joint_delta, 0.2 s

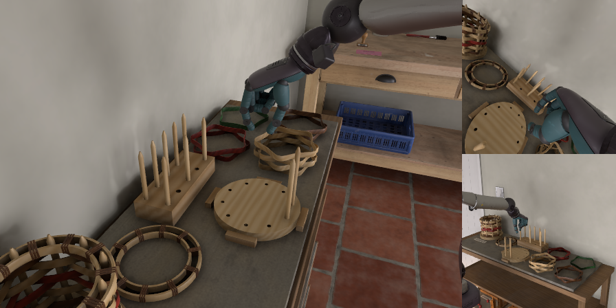R joints -19 8 -24 98 20 37 -25, 567 16 202, 6 1 -100, 99 16 6, 7, tips 20 28 124, 21 65 125, 6 35 74, -9 33 67, -20 34 60. Torso joints 581. Base. Camera 390 637 525, 31 -80 -52, -93 -36 1

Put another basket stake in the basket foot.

R563596510390578533432500t500500500i500501500m500500500r500500500l501500500 B500500500
